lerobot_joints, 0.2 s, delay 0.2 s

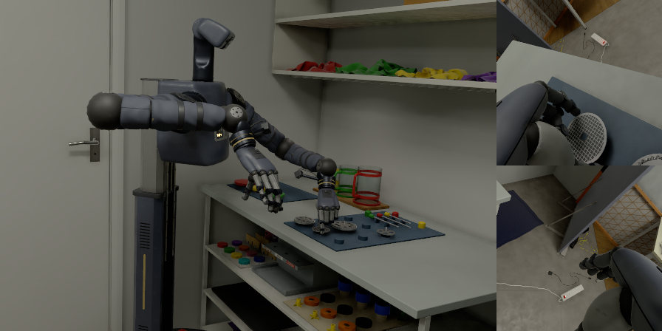R joints 69 101 -68 133 -120 73 -112, 399 -440 240, 0 0 -100, 87 -50 0, 96, tips 15 -12 123, 21 106 124, 4 106 125, -13 107 122, -28 104 102. L joints 43 43 -62 101 74 -56 -30, 475 103 28, 0 0 -100, -26 96 0, 44, tips 15 -7 125, 15 -88 127, 6 -43 73, -10 -40 65, -21 -39 59. Torso joints 720. Base. Camera 725 -1649 565, -28 94 -19, 95 30 5
{"right_j1.pos": 68.9, "right_j2.pos": 101.1, "right_j3.pos": -67.8, "right_j4.pos": 133.3, "right_j5.pos": -120.1, "right_j6.pos": 72.8, "right_j7.pos": -111.5, "right_grip.pos": 100, "right_thumb_x.pos": 14.9, "right_thumb_y.pos": -12.0, "right_thumb_z.pos": 123.1, "right_index_x.pos": 21.1, "right_index_y.pos": 105.6, "right_index_z.pos": 124.2, "right_middle_x.pos": 4.0, "right_middle_y.pos": 106.3, "right_middle_z.pos": 125.3, "right_ring_x.pos": -12.5, "right_ring_y.pos": 106.7, "right_ring_z.pos": 121.6, "right_little_x.pos": -28.1, "right_little_y.pos": 104.4, "right_little_z.pos": 102.2, "left_j1.pos": 42.9, "left_j2.pos": 42.6, "left_j3.pos": -62.3, "left_j4.pos": 100.9, "left_j5.pos": 74.0, "left_j6.pos": -55.6, "left_j7.pos": -30.1, "left_grip.pos": 46, "left_thumb_x.pos": 15.3, "left_thumb_y.pos": -6.5, "left_thumb_z.pos": 125.3, "left_index_x.pos": 15.0, "left_index_y.pos": -87.6, "left_index_z.pos": 126.6, "left_middle_x.pos": 6.1, "left_middle_y.pos": -43.4, "left_middle_z.pos": 73.3, "left_ring_x.pos": -9.8, "left_ring_y.pos": -40.2, "left_ring_z.pos": 65.3, "left_little_x.pos": -21.4, "left_little_y.pos": -39.1, "left_little_z.pos": 58.8, "t1.pos": 719.8, "forward.pos": 0.0, "left.pos": 0.0, "turn_left.pos": 0.0}

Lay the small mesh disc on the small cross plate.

{"right_j1.pos": 68.9, "right_j2.pos": 101.1, "right_j3.pos": -67.8, "right_j4.pos": 133.2, "right_j5.pos": -120.1, "right_j6.pos": 72.8, "right_j7.pos": -111.5, "right_grip.pos": 100, "right_thumb_x.pos": 14.9, "right_thumb_y.pos": -12.0, "right_thumb_z.pos": 123.1, "right_index_x.pos": 21.1, "right_index_y.pos": 105.6, "right_index_z.pos": 124.3, "right_middle_x.pos": 3.9, "right_middle_y.pos": 106.3, "right_middle_z.pos": 125.3, "right_ring_x.pos": -12.6, "right_ring_y.pos": 106.7, "right_ring_z.pos": 121.6, "right_little_x.pos": -28.2, "right_little_y.pos": 104.3, "right_little_z.pos": 102.2, "left_j1.pos": 42.8, "left_j2.pos": 42.5, "left_j3.pos": -62.4, "left_j4.pos": 100.7, "left_j5.pos": 73.9, "left_j6.pos": -55.4, "left_j7.pos": -30.2, "left_grip.pos": 57, "left_thumb_x.pos": 15.2, "left_thumb_y.pos": 1.5, "left_thumb_z.pos": 124.1, "left_index_x.pos": 15.0, "left_index_y.pos": -95.0, "left_index_z.pos": 125.3, "left_middle_x.pos": 6.1, "left_middle_y.pos": -43.4, "left_middle_z.pos": 74.3, "left_ring_x.pos": -9.8, "left_ring_y.pos": -40.2, "left_ring_z.pos": 66.3, "left_little_x.pos": -21.4, "left_little_y.pos": -39.1, "left_little_z.pos": 59.8, "t1.pos": 719.8, "forward.pos": 0.0, "left.pos": 0.0, "turn_left.pos": 0.0}
